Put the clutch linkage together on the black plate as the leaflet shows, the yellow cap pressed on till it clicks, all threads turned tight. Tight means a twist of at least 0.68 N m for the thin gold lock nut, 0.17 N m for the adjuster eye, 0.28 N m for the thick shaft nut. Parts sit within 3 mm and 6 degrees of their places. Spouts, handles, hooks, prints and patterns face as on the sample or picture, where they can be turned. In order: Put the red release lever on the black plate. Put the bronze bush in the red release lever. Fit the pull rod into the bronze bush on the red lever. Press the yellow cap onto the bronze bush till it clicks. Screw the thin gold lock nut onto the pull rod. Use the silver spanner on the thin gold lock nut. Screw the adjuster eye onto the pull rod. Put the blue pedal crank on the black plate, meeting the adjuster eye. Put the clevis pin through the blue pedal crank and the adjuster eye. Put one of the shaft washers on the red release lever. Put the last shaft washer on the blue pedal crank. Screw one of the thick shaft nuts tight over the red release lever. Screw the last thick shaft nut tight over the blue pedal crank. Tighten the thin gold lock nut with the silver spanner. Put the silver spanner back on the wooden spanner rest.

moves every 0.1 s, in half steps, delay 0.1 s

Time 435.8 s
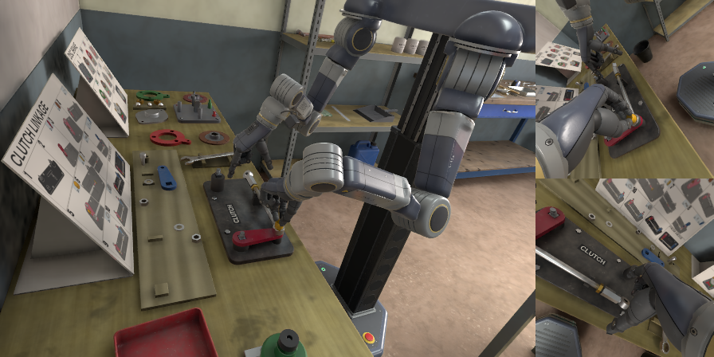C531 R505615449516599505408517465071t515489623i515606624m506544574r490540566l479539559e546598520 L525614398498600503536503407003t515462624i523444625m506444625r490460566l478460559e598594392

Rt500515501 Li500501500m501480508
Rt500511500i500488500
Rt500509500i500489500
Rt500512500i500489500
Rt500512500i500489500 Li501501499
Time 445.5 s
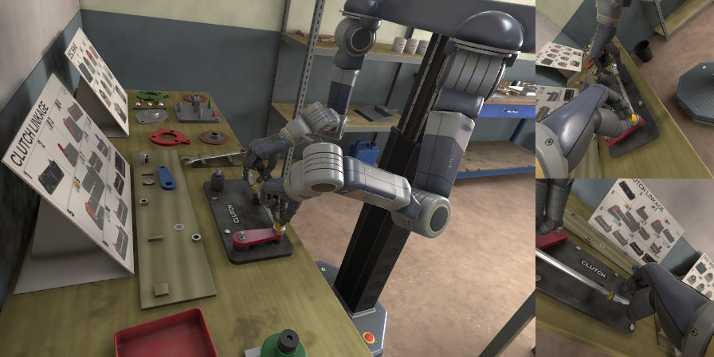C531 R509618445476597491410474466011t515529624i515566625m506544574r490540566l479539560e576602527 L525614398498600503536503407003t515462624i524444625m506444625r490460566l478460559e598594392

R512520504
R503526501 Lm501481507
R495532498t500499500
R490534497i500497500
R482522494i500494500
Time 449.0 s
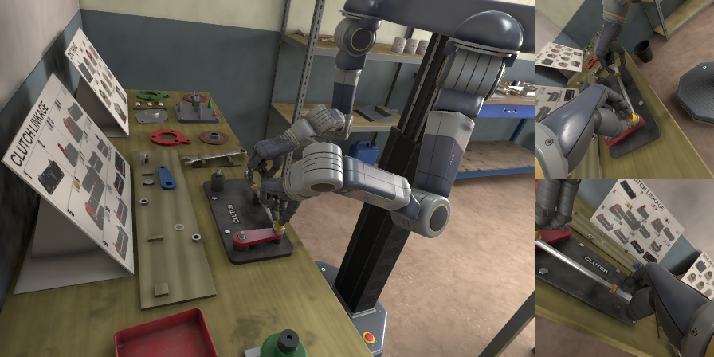C531 R511620445475596490410473466013t515528624i515568625m506544574r490540566l479539560e581602527 L525614398497600503536504407004t515462624i524444625m507442626r490460566l478460559e597594392

R492534497 Lm501489506
R484520493i501495500
R477504492i501495500
R475494491i500498500 Lm500489506
R479488491
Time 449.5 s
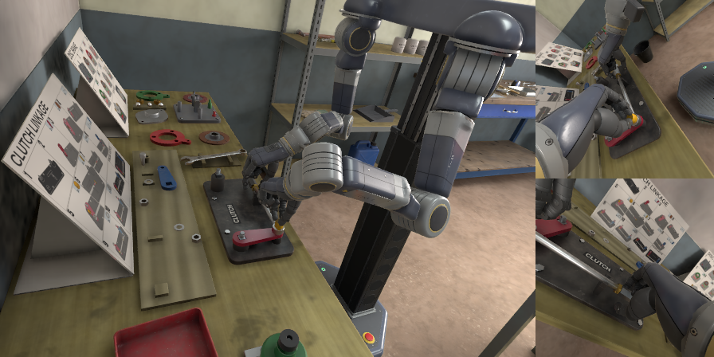C531 R508625444476597491410474466014t515526625i515567626m506544574r490540566l479539560e578602527 L525614398497600503536504407004t515462624i524444625m507443625r490460566l478460559e597594392

R489482494i500501500
R497476497i500501500 Lm500489506
R503470501t500505499
R508472503t500507499
R516484507t500508498 Lm501490506
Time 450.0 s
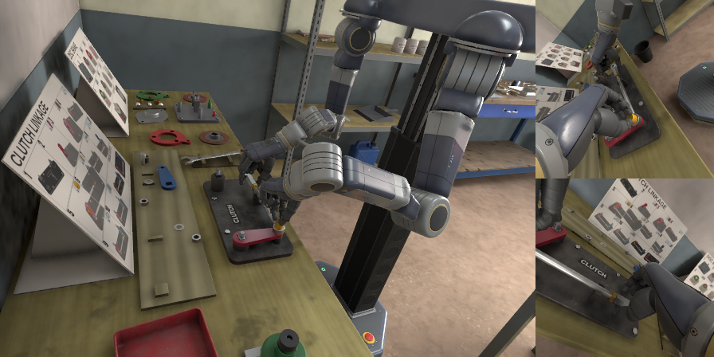C531 R506619443476597491410474466019t515521625i515567626m506544574r490540566l479539560e571602526 L525614398497600503535504407003t515462624i524444625m506444625r490460566l478460559e597594392

R520494507t500509498
R515500505t500504499
Rt500499500
hold
hold
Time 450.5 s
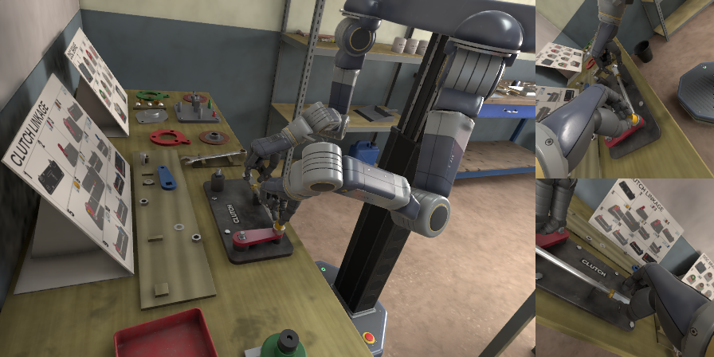C531 R509618445476597491410474466013t515528624i515567626m506544574r490540566l479539560e575602526 L525614398497600503535504407003t515462624i524444625m506444625r490460566l478460559e597594392

hold
hold
R501500497
hold
R501502497
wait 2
R510504503
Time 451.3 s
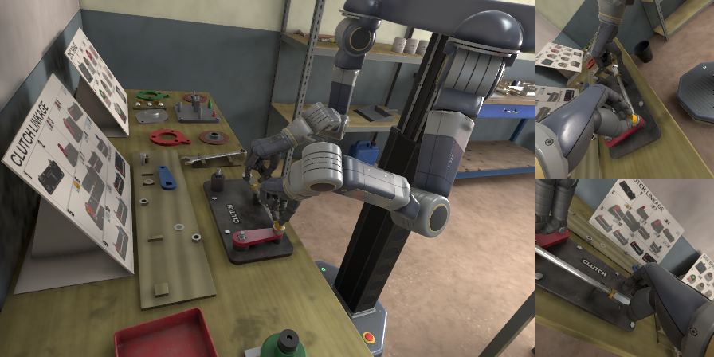C531 R509618444476597491410474466013t515528624i515567626m506544574r490540566l479539560e575602526 L525614398497600503535504407003t515462624i524444625m506444625r490460566l478460559e597594392

R516510507
R510518504
R503526501
R497532497
R492532497i500496499 Lm501489506
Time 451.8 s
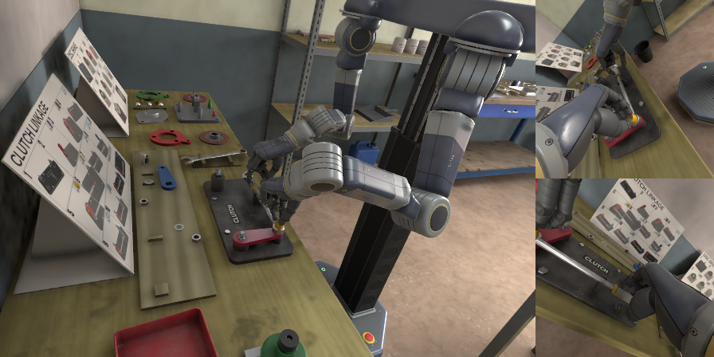C531 R511621445475596490410473466015t515527624i515570626m506544574r490540566l479539560e581602527 L525614398497600503535504407003t515462624i524444625m506444625r490460566l478460559e597594392

R484518493i500494499
R477504492i500495499
R475494491i500498500
R478488489i500501500
R488480492i500501500
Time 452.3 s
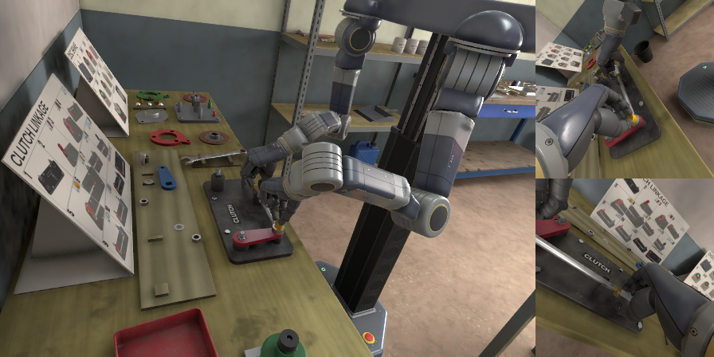C531 R506624444476597491410474466013t515527624i515566625m506544574r490540566l479539560e573602526 L525614398497600503535504407003t515462624i524444625m506444625r490460566l478460559e597594392

R497474497
R504470500t501505500
R510472503t501507499
R517484504t501508499
R522496506
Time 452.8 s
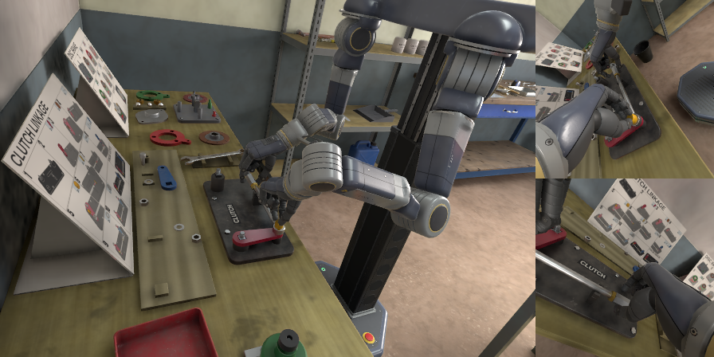C531 R506618444476597490410474466017t515523625i515567625m506544574r490540566l479539560e572602526 L525614398497600503535504407003t515462624i524444625m506444625r490460566l478460559e597594392

R523504508
R523512508t500499500
R513520505t499498500
R503526501
R495532498
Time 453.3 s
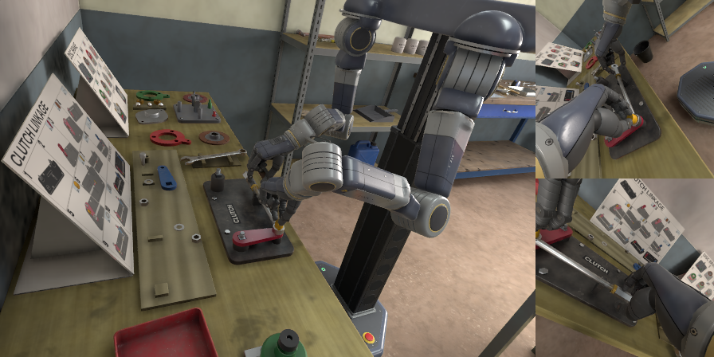C531 R511620445475596490410473466013t516528624i515568625m506544574r490540566l479539560e580602527 L525614398497600503536504407003t515462624i524444625m506444625r490460566l478460559e597594392

R491532495i500496500
R484520493
R477504492i500495499
R475494491i500498500
R478488489i500501500
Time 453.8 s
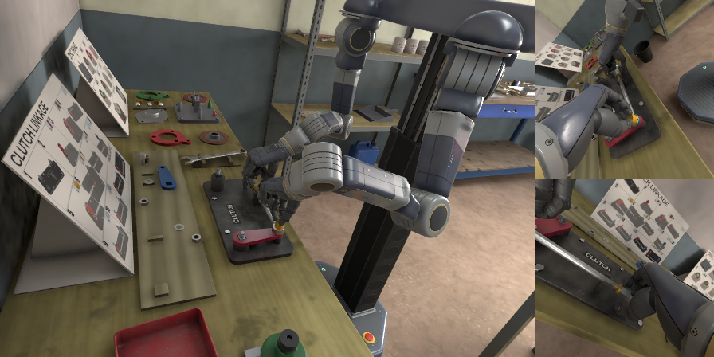C531 R507625444476597491410474466013t515527624i515566625m506544574r490540566l479539560e575602526 L525614398497600503535504407003t515462624i524444625m506444625r490460566l478460559e597594392

R489482494i500501500 Lm500489506
R497474499
R504470500
R507472501t501507499
R515484505t501508499
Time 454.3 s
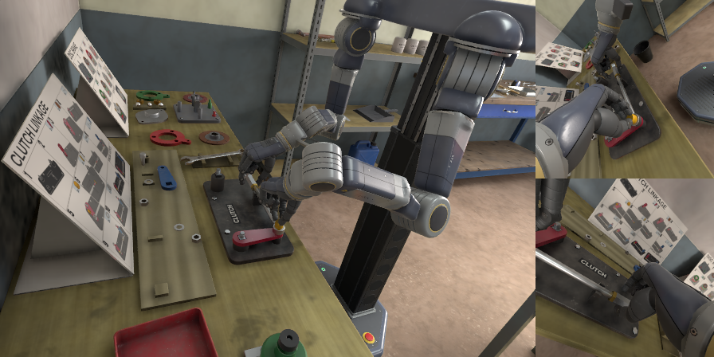C531 R506620443476597491410474466018t515522625i515566625m506544574r490540566l479539560e571602526 L525614398497600503535504407003t515462624i524444625m506444625r490460566l478460559e597594392

R520494507
R525504509
R523512508t500499500
R512520504 Lm501488506
R502526499e527498498
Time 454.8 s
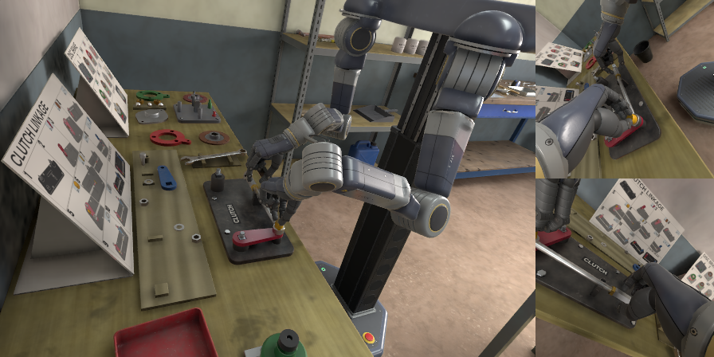C531 R511620445476596490410474466012t516529624i515567625m506544574r490540566l479539560e580602527 L525614398497600503535504407003t515462624i524444625m506444625r490460566l478460559e597594392

R497532497e518498497
R492538497e504500498
R484524492i500495500
R478506489i500495500
R477494490i500498500
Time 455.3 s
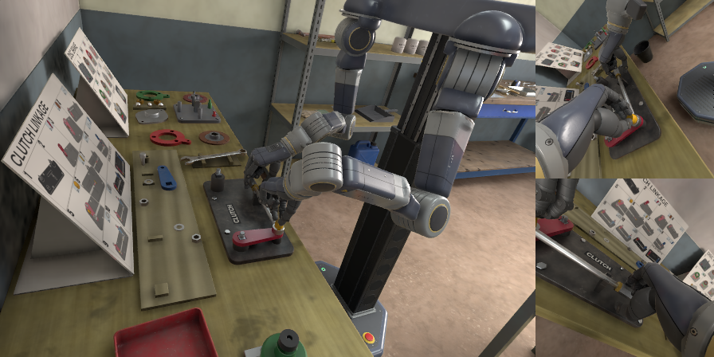C531 R508625444476597490410474466013t515527624i515567625m506544574r490540566l479539560e578602526 L525614398497600503536504407003t515462624i524444625m506444625r490460566l478460559e597594392

R479490491i500500499
R487482495i500501500
R497474499t500501500
R504470500t500504499
R510474503t500505499
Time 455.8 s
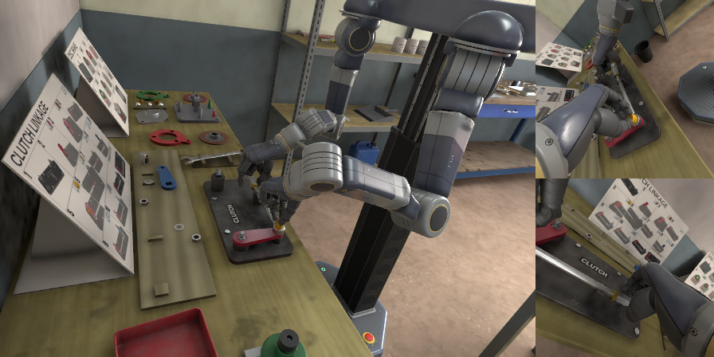C531 R505621443476597491410474466018t515522625i515567626m506544574r490540566l479539560e571602526 L525614398497600503536504407003t515462624i524444625m506444625r490460566l478460559e597594392

R516484507t500507499
R521496509t500507499
R523506508
R522512506t499500500
R514518503t500498501
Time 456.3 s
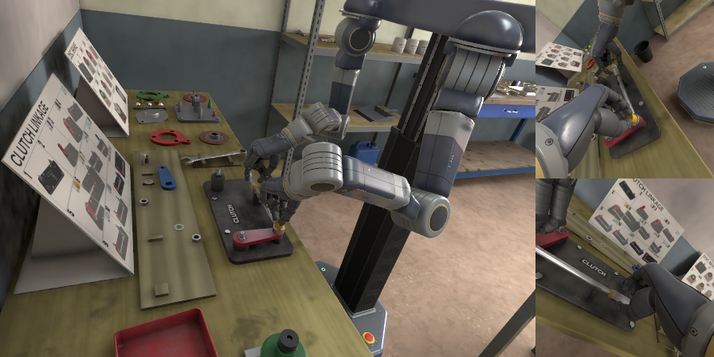C531 R510619445476597490410474466012t515529624i515567626m506544574r490540566l479539560e579602527 L525614398497600503536504407003t515462624i524444625m506444625r490460566l478460559e597594392

R504526498
R497532497t500499500
R492536497i500496500
R484520493i501494499
R478506489i501494499 Lm501488505
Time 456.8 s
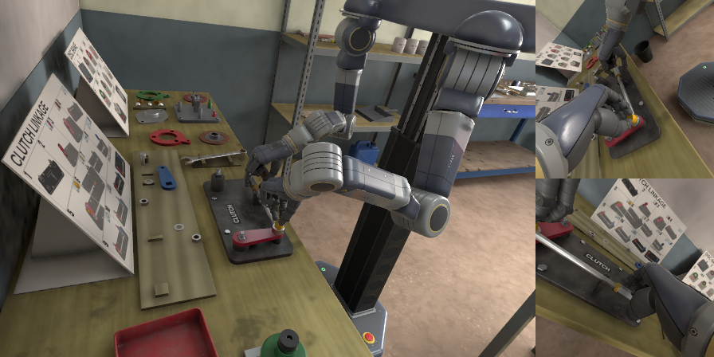C531 R510625445476597491410474466014t515527624i515569626m506544574r490540566l479539560e580602527 L525614398497600503535504407003t515462624i524444625m506444625r490460566l478460559e597594392

R475496491i500498499
R477490492i500501500
R487482495 L504520498m501489506
R497474499
R504470500
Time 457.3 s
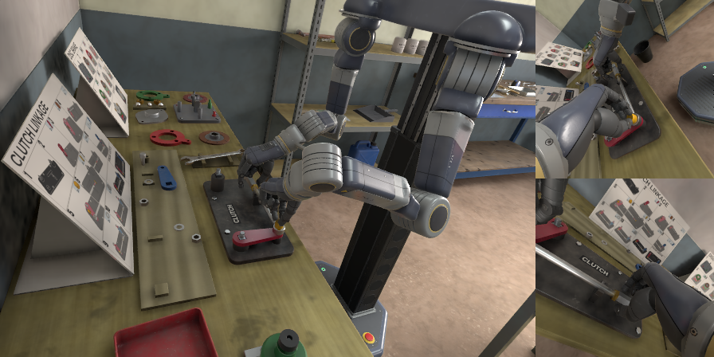C531 R505623443476597491410474466017t515523625i516566625m506544574r490540566l479539560e571602526 L525614398497600503536504407003t515462624i524444625m506444625r490460566l478460559e597594392

R510472503t500506499
R518482506
R520494507t501507499
R515500505 Lm501489507
Rt501500500
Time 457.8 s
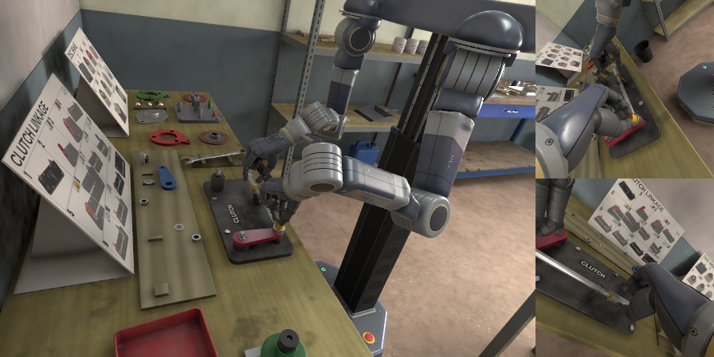C531 R508618444476597490410474466012t515528624i516566625m506544574r490540566l479539560e575602526 L525614398497600503536504407003t515462624i524444625m506444625r490460566l478460559e597594392

Rt500498500
hold
R502502499
R510506503
R518512506
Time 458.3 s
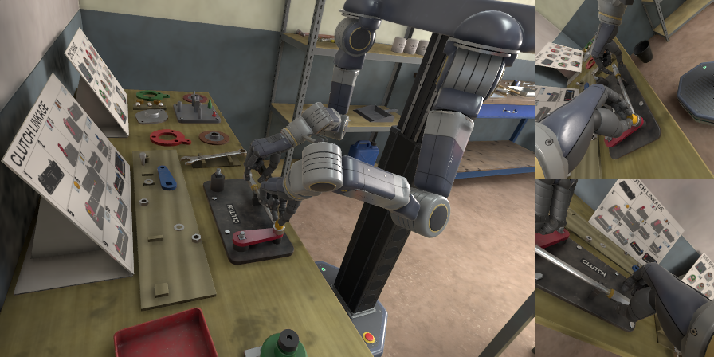C531 R510619445476597491410474466013t515527624i516566625m506544574r490540566l479539560e576602527 L525614398497600503535504407003t515462624i524444625m507444625r490460566l478460559e597594392

R512518504 Lm500488506
R502524499
R495532498
R492538497i500498500 Lm501488506
R484522493i500495499
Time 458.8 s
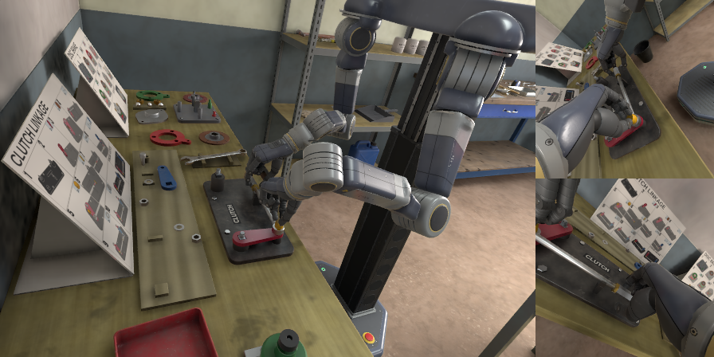C531 R510624445475596490410474466015t515527624i515570626m506544574r490540566l479539560e581602527 L525614398497600503535504407003t515462624i524444625m506444625r490460566l478460559e597594392

R478506489
R475494491i500498500
R477488492i500500501
R489482494i500501500 Lm501487506
R498474496t500502500
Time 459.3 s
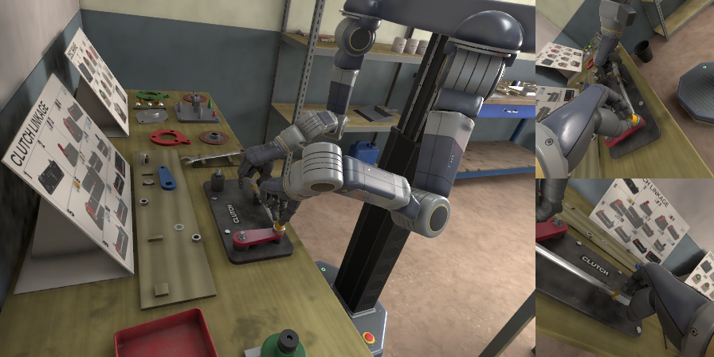C531 R505624443476597491410474466017t515523625i515567626m506544574r490540566l479539560e573602526 L525614398497600503535504407003t515462624i524444625m506444625r490460566l478460559e597594392

R504470500t500505500
R510474503
R518484506t500507499
R523496508t500507499
R523506508t500506499
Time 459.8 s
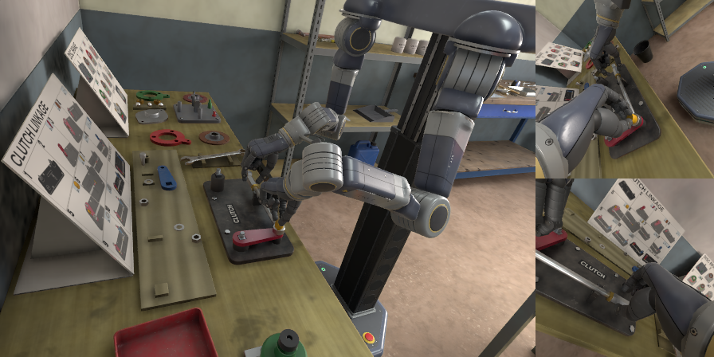C531 R508618444476597490410474466013t515528624i515567625m506544574r490540566l479539560e574602526 L525614398497600503536504407003t515462624i524444625m506444625r490460566l478460559e597594392

R523512508t500500499
R512520504t500498500e540496499
R502526499e529498497
R497532497e513500499
R492538497i500499501
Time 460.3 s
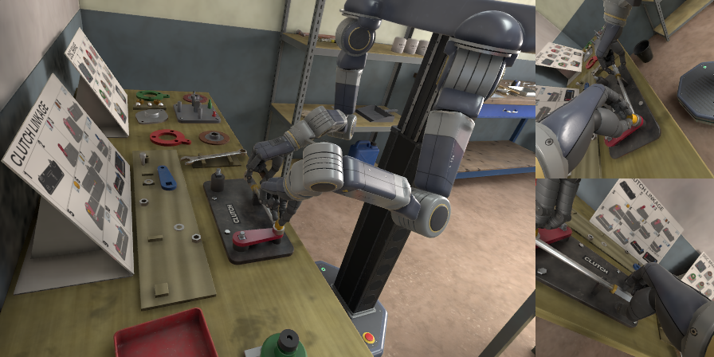C531 R510621445474596490410472466015t515527624i515570625m506544574r490540566l479539560e582602526 L525614398497600503536504407003t515462624i524444625m506444625r490460566l478460559e597594392

R484530493
R477508490i500495500
R475494491i500498500
R477488492
R489482494
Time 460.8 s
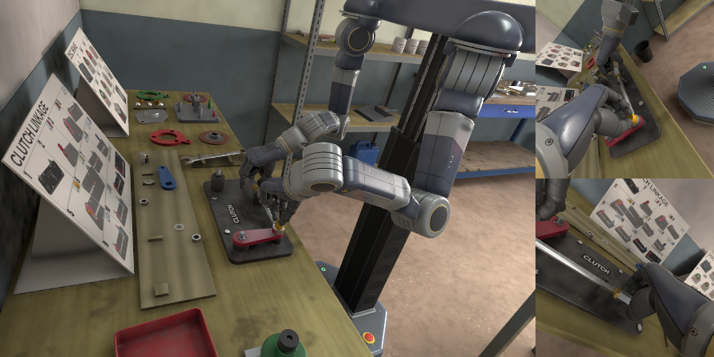C531 R505624443476597491410474466015t515525625i515566626m506544574r490540566l479539560e573603526 L525614398497600503536504407003t515462624i524444625m506444625r490460566l478460559e597594392

R497474499
R504470500t501505499
R510474503t501506499
R518484506t501507499
R520494507t501507499 Lm500487507
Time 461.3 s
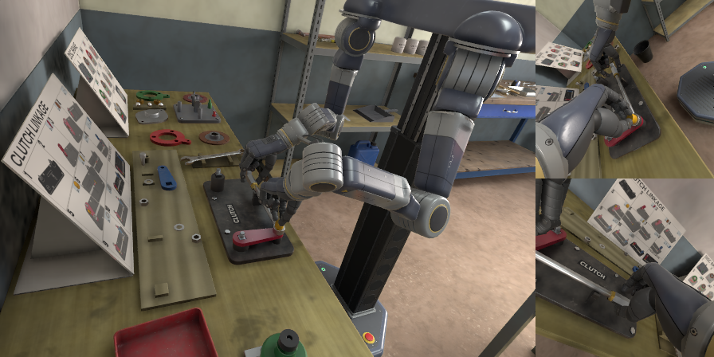C531 R507618444476597490410474466016t515525625i515566626m506544574r490540566l479539560e572603526 L525614398497600503536504407003t515462624i524444625m506444625r490460566l478460559e597594392

R515500505
Rt499500500
Rt499498500
Lm501487507
R499502498501500502500
R500502500499500507500
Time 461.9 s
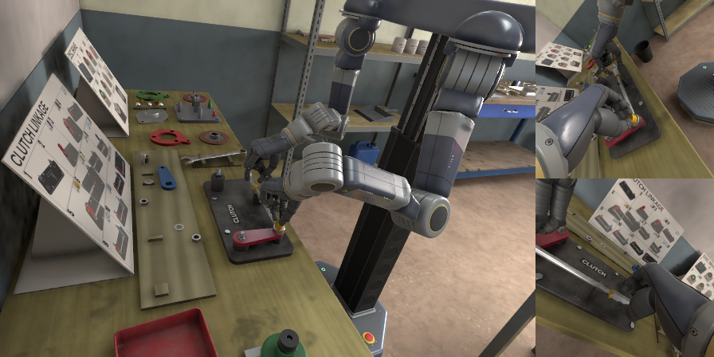C531 R509618445476597491410474466013t515528624i515566626m506544574r490540566l479539560e575602526 L525614398497600503535504407003t515462624i524444625m506444625r490460566l478460559e597594392

R502502499493500516500
R503504501491500525500
R504508500488500533500 Lm501486506
R506508500487500536500
R507510501487500536500 Lm501486506
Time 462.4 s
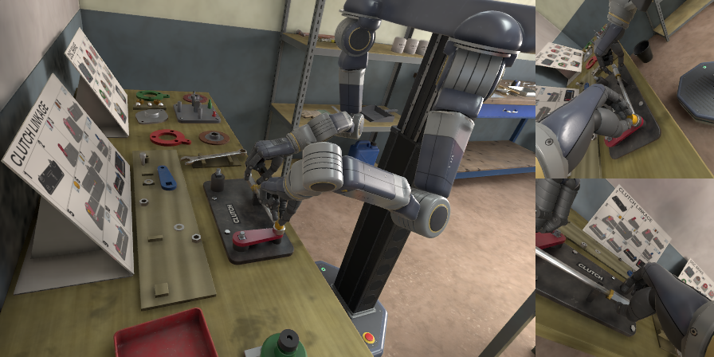C531 R508619445459590484416456469013t515527624i515566626m506544574r490540566l479539560e591600527 L525614398497600503536504407003t515462624i524444625m506445626r490460566l478460559e597594392

R504510500488500535500
R504510500488500535500
R503508501487500536500
R502508499485500537500
R499508498485500537500
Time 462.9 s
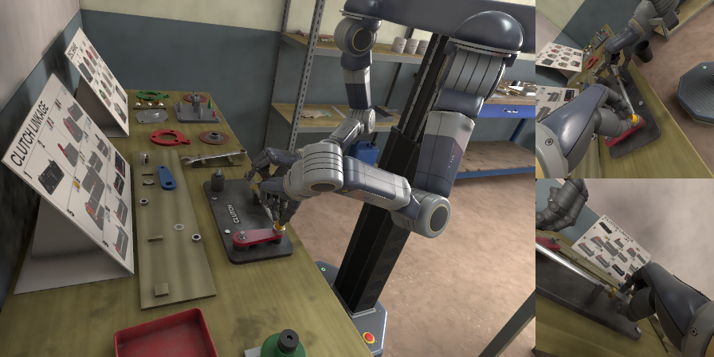C531 R509621445432569475435428475013t515527624i515566626m506544574r490540566l479539560e598597533 L525614398497600503536504407003t515462624i524444625m506444625r490460566l478460559e597594392

R502508499487500536500
R502508499487500536500
R502508499487500536500
R501506497489500531500
R499506498492500523500
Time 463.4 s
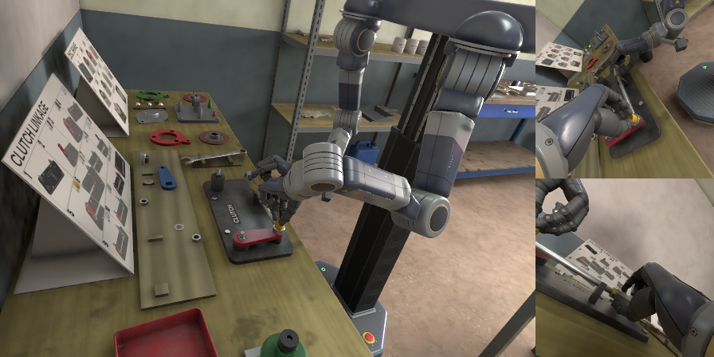C531 R509622445414538467464408486013t515527624i515566626m506544574r490540566l479539560e587600534 L525614398497600503536504407003t515462624i524444625m506444625r490460566l478460559e597594392

R500504500496500510500
R500502500499500503500
hold
hold
hold
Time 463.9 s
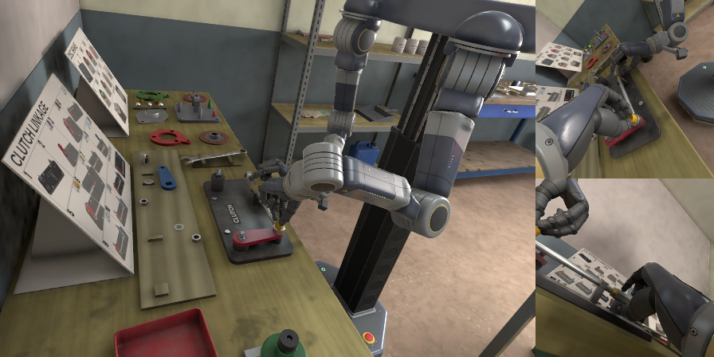C531 R509622444410528466474404490013t515527624i515566626m506544574r490540566l479539560e583601532 L525614398497600503536504407003t515462624i524444625m506444625r490460566l478460559e597594392

hold
R498500501
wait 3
Rt500504501i500494500
hold
Rt500505500i500493500
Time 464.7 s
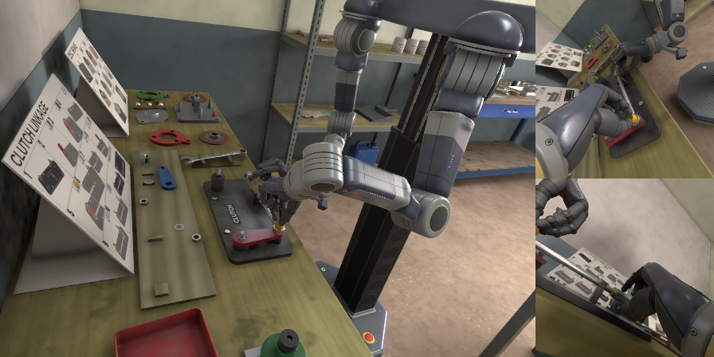C531 R509622445410528466474404490009t515529625i515562626m506544574r490540566l479539560e583601532 L525614398497600503536504407003t515462624i524444625m506444625r490460566l478460559e597594392

Ri501493500
Rt500509498i501492498
Rt502522492i504479491m500500498r500500498l500500498
Rt504534485i506469483m500500497r500500497
Rt505537483i507466481m500500497l501500497
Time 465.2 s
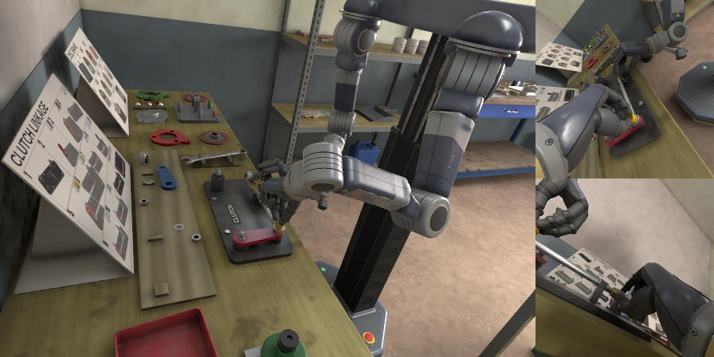C531 R509623445410528466474404490005t515532624i516559626m507544572r490540564l479539558e583601532 L525614398497600503536504407003t515462624i524444625m506444625r490460566l478460559e597594392

R499500498m500500497r500500497
Rm500500497r500500497l501501497
R499500498501500497500i507466481m500500497
R499498498504500490500m500500497r500500497l500500498
R497496499507500480500m500500497r500500497l500500498
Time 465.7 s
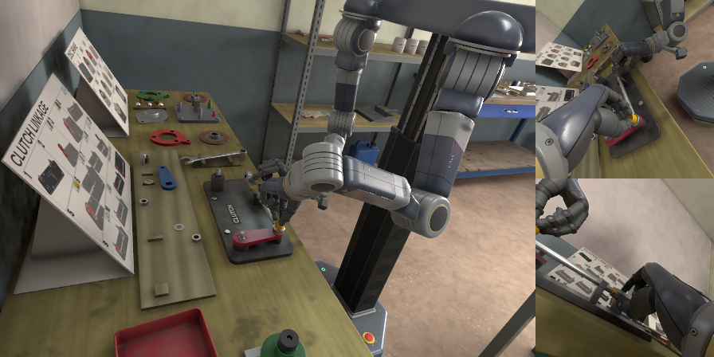C531 R509622445411532466471405489005t515532624i516559625m507544568r490540561l479540555e584601533 L525614398497600503536504407003t515462624i524444625m506444625r490460566l478460559e597594392

R497496499510500472500
R497496499511500469500m500500497r500501497l500501498
R496496500513500469500e539488501
R496496500513500469500
R496498500512500467500i507467482m500501498r499501499l500501499
